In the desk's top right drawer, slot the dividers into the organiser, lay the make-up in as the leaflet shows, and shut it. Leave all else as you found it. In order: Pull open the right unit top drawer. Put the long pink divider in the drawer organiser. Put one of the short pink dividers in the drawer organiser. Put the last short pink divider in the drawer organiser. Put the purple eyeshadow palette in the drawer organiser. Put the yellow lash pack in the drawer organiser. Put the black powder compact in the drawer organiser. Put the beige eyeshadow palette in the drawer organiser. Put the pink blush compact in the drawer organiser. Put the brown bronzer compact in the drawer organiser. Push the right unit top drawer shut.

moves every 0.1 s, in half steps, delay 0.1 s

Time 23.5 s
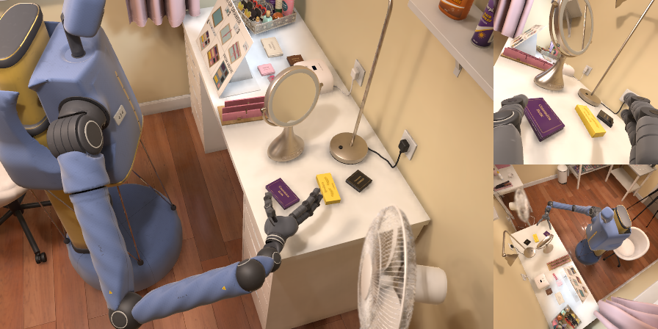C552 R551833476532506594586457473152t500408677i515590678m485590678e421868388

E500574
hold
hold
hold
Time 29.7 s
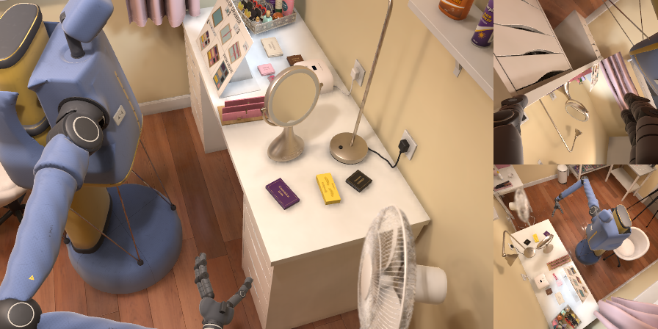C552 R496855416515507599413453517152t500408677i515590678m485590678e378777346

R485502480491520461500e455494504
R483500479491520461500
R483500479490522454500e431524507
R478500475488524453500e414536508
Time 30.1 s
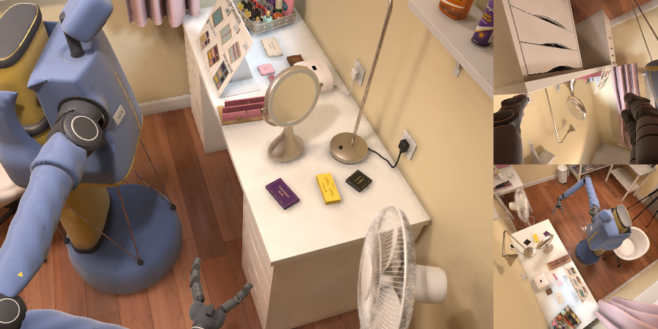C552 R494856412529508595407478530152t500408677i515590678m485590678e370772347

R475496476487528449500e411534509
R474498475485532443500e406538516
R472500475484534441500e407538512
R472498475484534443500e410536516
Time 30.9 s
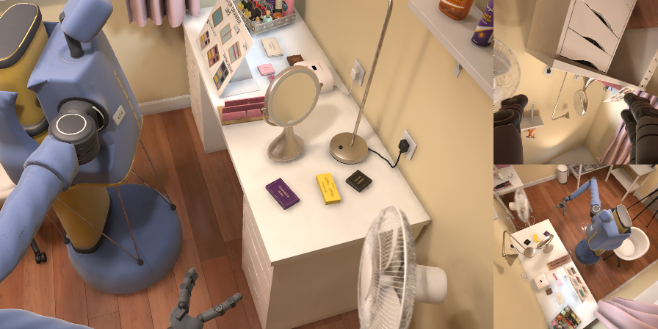C552 R488855404557498582422529555152t500408677i515590678m485590678e346779351

R488496493496512485500e482514507
R492494494497510488500e481514503
R493494497496510489500
R492496499498508490500
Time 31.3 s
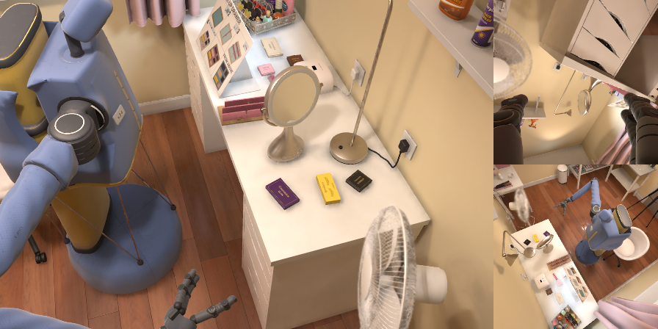C552 R486855402564494576432540561152t500408677i515590678m485590678e341781352

R494496499499504493500
R497496501499502497500
hold
hold
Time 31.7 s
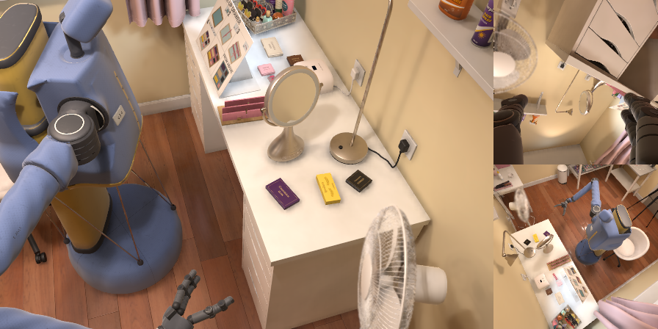C552 R485855401567492574436544563152t500408677i515590678m485590678e339782353

hold
hold
R498498499
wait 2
R499496502
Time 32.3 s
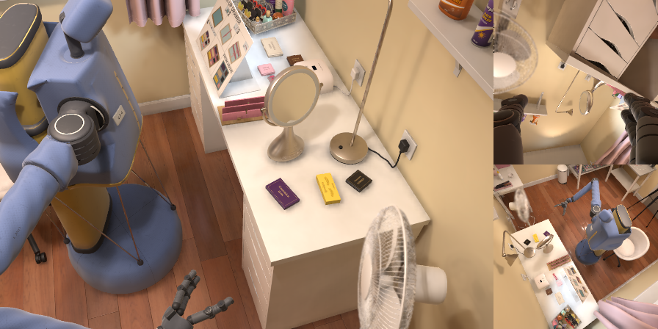C552 R485855401567492574436544563152t500408677i515590678m485590678e339782353

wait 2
R496474500494502498500
R491454496487506494500
R470452483476510490500e430468520
R450460470465514485500e416456533
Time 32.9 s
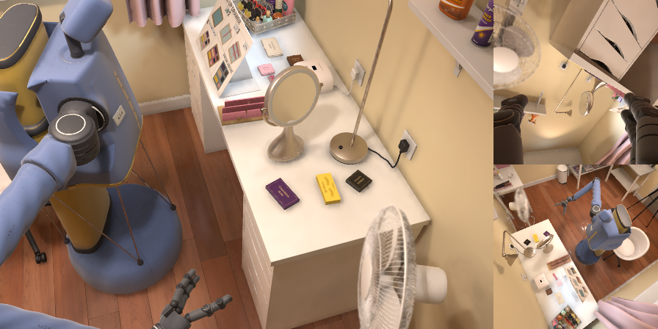C552 R484849400569495572439550562152t500408677i515590678m485590678e335779354

R437472459459516484500e419440537
R434480456456514485500e424438539
R434480456456514485500e432434540
R434478456455514487500e438430543
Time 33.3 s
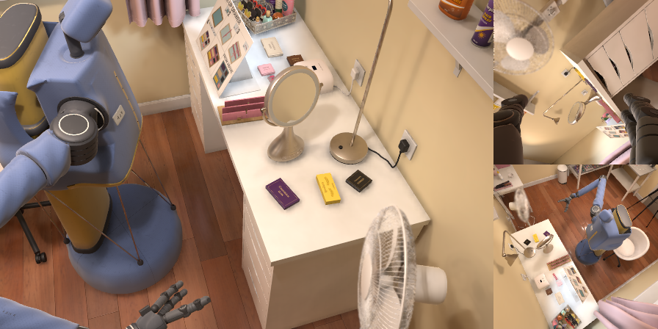C552 R471844391577507563453574548152t500408677i515590678m485590678e317767362

R435480459456512490500e444436543
R442480464461510490500
R456486472469508491500
R469488482478506495500
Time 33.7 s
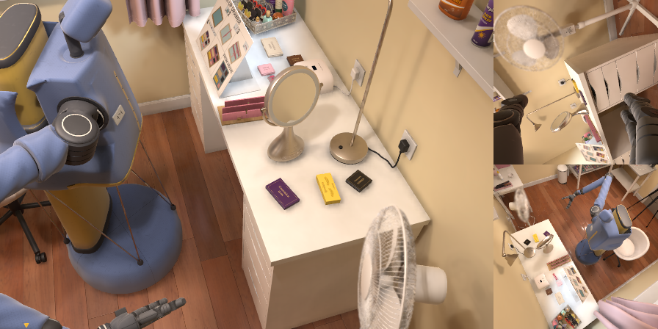C552 R457841381584518552464589526152t500408677i515590678m485590678e303751372

R486492492
R496496498498500499500
hold
R502500501500500500500
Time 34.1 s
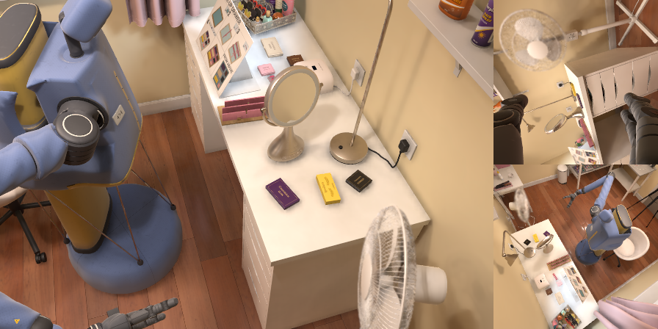C552 R454840379585520549466592521152t500408677i515590678m485590678e300746376

hold
B501505501
B502513503
B503522506
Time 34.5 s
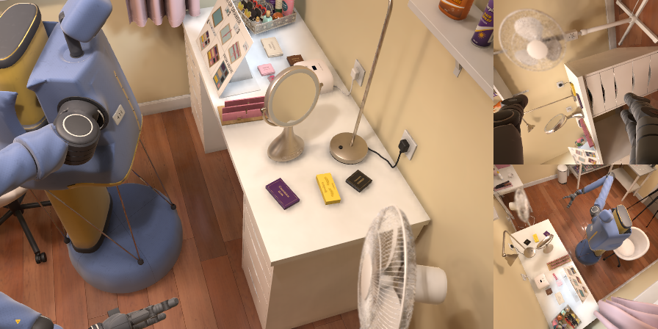C552 R455840381585520549466592521152t500408677i515590678m485590678e301746376

B504532508
B506540510
B507547512
B508554514
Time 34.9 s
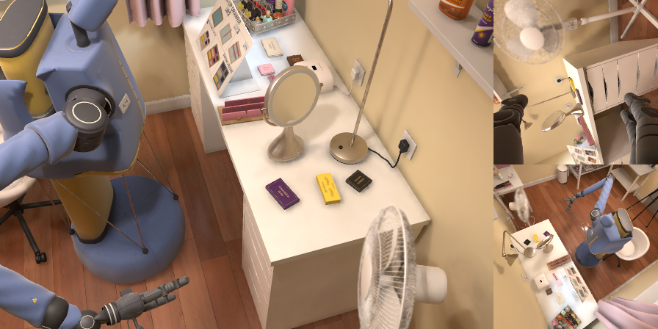C552 R462840398583520552466592520152t500408677i515590678m485590678e307746388

B508560515
R501496503 B508563516
B509566517
B509567517
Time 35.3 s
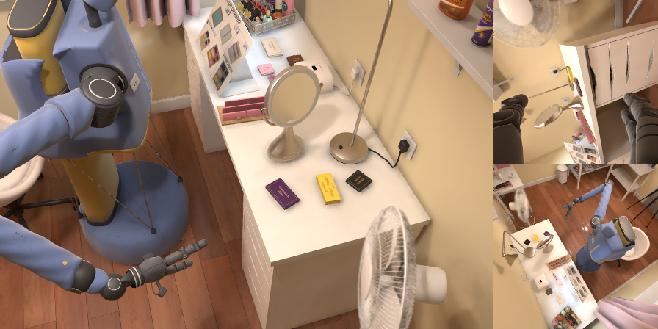C552 R473840429581520555465592518152t500408677i515590678m485590678e318746411

B509568517
B509567517
B509565516
B509561515
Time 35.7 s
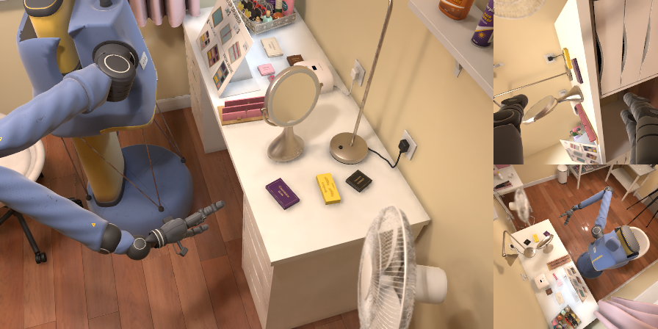C552 R484840464578520559464592516152t500408677i515590678m485590678e330746437

B508557514
B507549512
B506542511
B505534509
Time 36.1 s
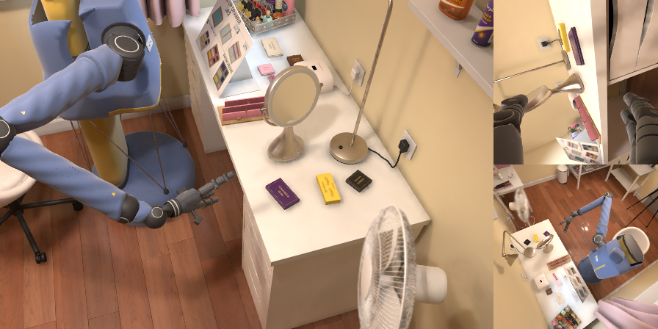C552 R491840492575520562463592515152t500408677i515590678m485590678e339747460

B504525506
B502516504
hold
hold
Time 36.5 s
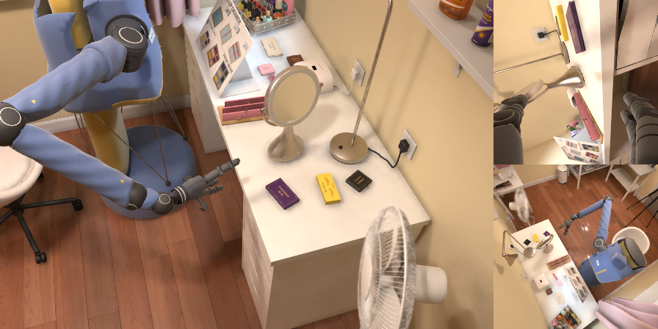C552 R494840504574520564463592514152t500408677i515590678m485590678e343747471

hold
hold
hold
R499474497499500502500
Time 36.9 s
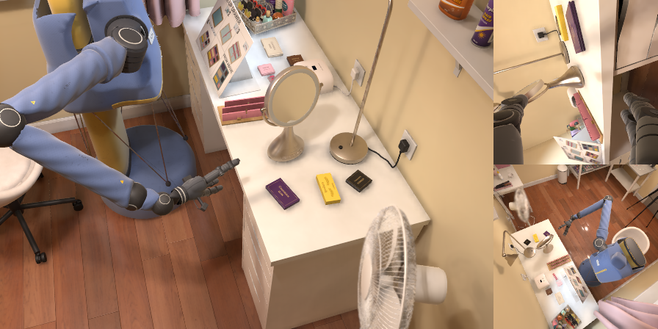C552 R494840504574520564463592514152t500408677i515590678m485590678e343746472

R496450485498498506500
R485438461499492516500
R480442436499486526500e505446513
R481464424496484534500e527450504
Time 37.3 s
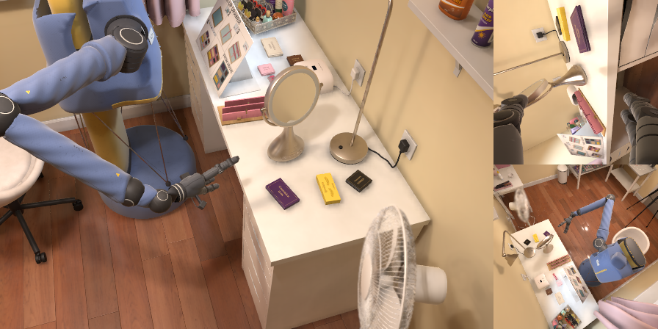C552 R491830497570527566454588512152t500408677i515590678m485590678e340739475

R483486421493482536500e556450492
R491504431490482532500e569460484
R504518452486484524500e568474481
R508526467483486518500e568480481
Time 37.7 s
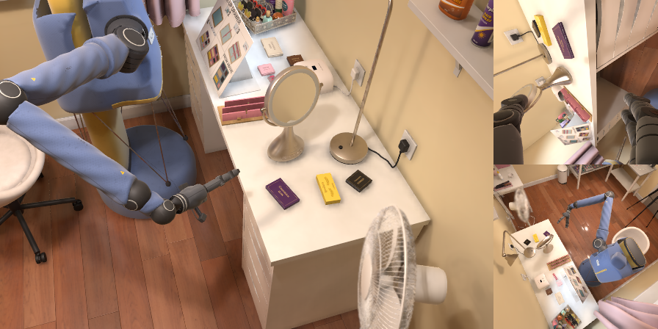C552 R488829482553546572434575501152t500408677i515590678m485590678e349728475

R507528471480486515500e575470486
R510538475475486512500e584460489
R513550480470486509500
R516558484468486505500
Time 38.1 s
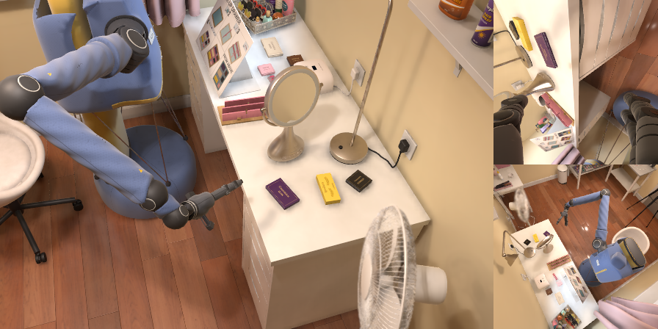C552 R489837475540562568428567482152t500408677i515590678m485590678e363720473

R516570487463488497500
R516584487457492488500
R513594485462498477500
R508600481471502468500
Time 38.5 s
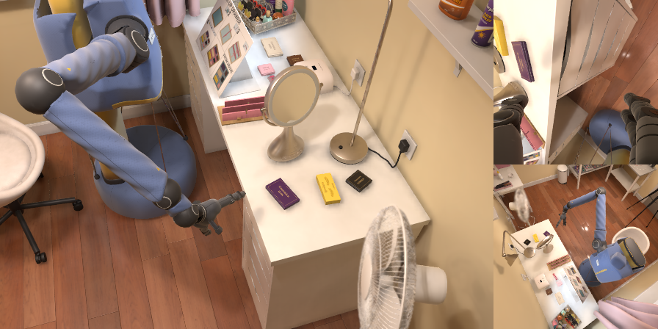C552 R493855471539576552434562459152t500408677i515590678m485590678e378714472

R506596477486508464500e492574468
R504590476501512462500e515580464
R504582473510514463500e536588461
R504574476518512466500e547602459
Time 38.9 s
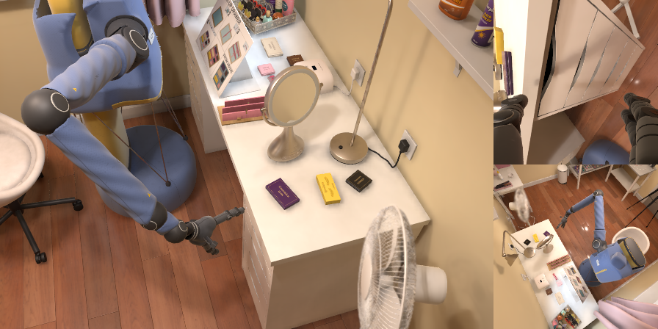C552 R496876466560566545449575458152t500408677i515590678m485590678e380726466

R507566478521512469500e556614460
R510560482522510471500e570620465
R516556491521508473500e576630469
R522552496521506476500
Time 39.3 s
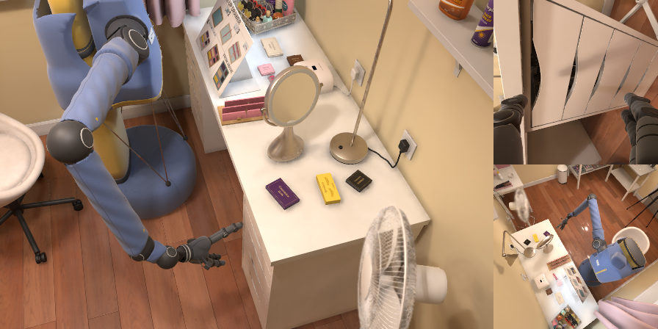C552 R498890461575545549464589473152t500408677i515590678m485590678e392747459

R528544502519506479500
R534532511511504483500
R532520517505502489500e569568498
R518508512e549540499
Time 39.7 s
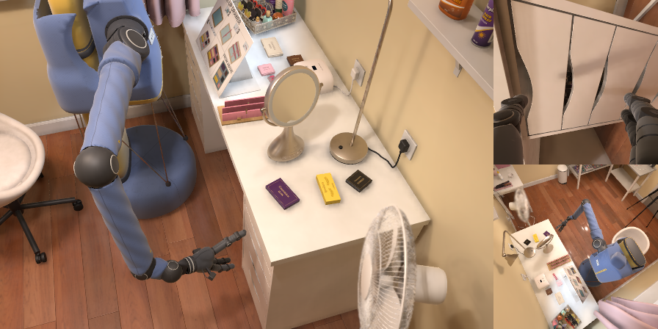C552 R504899461581530551475595484152t500408677i515590678m485590678e405769455

R504500508501502498500
R500494500501502498500
hold
hold
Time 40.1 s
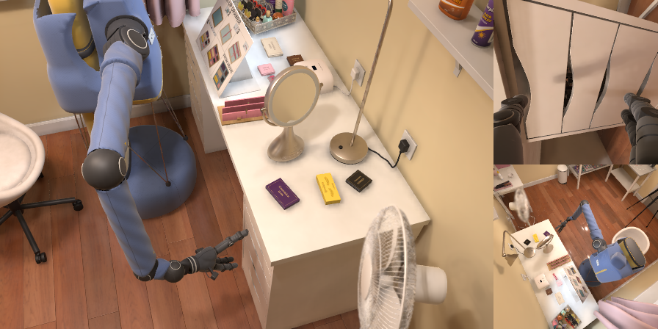C552 R506900462582528551476596485152t500408677i515590678m485590678e410772456

R516494516
R531492529
R538492533
R538494530
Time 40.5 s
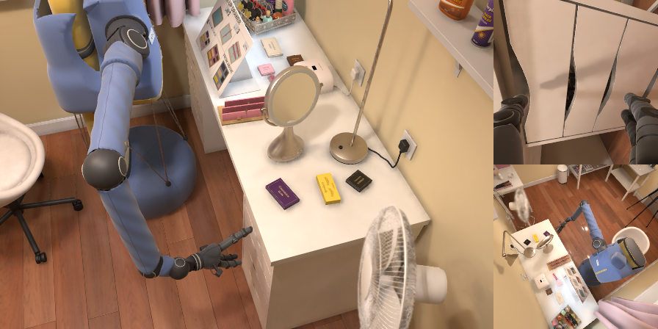C552 R511899466582528551477596485152t500408677i515590678m485590678e410772456

R533494522
R527494513
R523496508
R523496508
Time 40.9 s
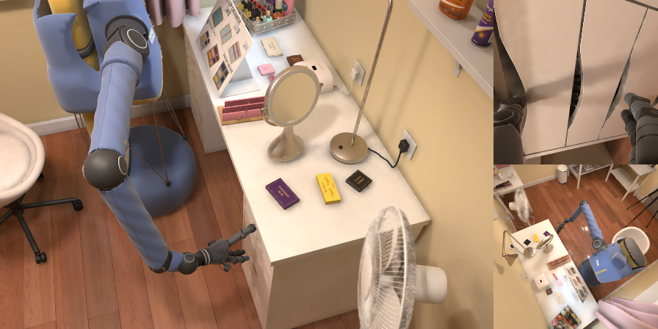C552 R517899470582527551477596486152t500407676i515590678m485590678e410772456

R523496508
R522498507
R517498507498502503500
R512496503496502507500t500502501
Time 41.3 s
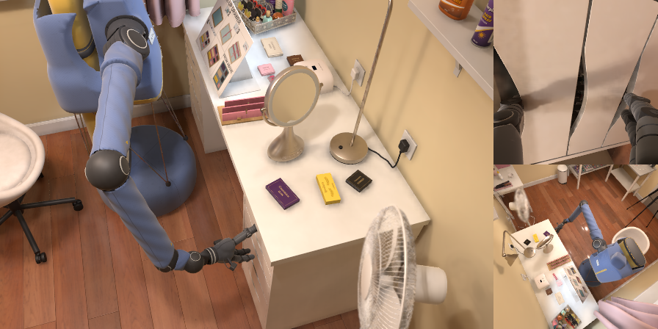C552 R522899471582528551477596485152t500407676i515590678m485590678e412773456

R504492501491500513500
R497492498488500521500
R491492496487500527500t500503501
R489492495484500530500
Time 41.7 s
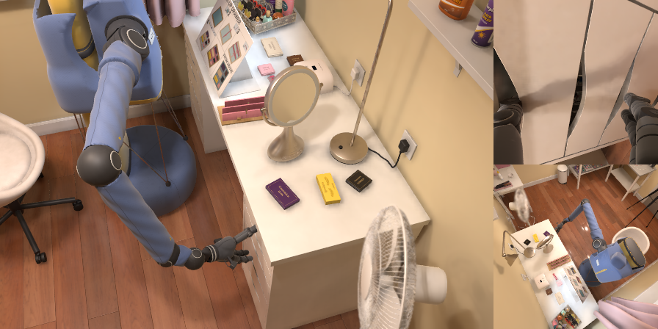C552 R521899470580537548469593480152t500406676i515590678m485590678e407768456

R487490494483500532500t500505502e458444505
R487486494482500534500t500507503
R485484494479500534500t500510504
R485482494479500534500t500512505
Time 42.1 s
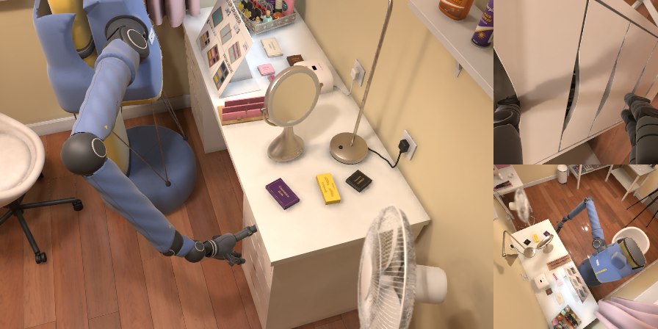C552 R518898468572554544454584471152t500401674i515590678m485590678e399757457

R482482495481500535500t500515506
R478480493478500536500t500517506
R466474489476500535500t500519507
R451470486479500531500t500522508
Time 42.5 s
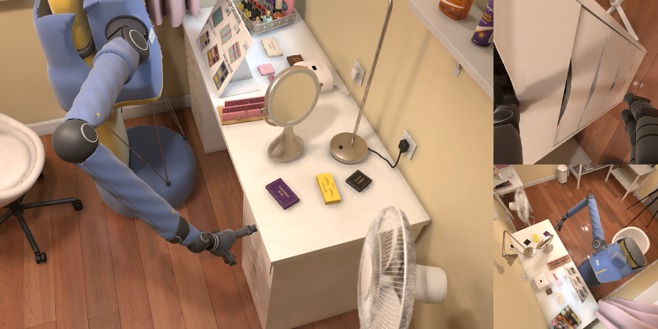C552 R513896466560571537439570464152t500397671i515590678m485590678e395746459

R431468480480498525500t500526509
R418476476483498522500t500524508e482448517
R413490472489500517500t500516505
R406496471493500510500
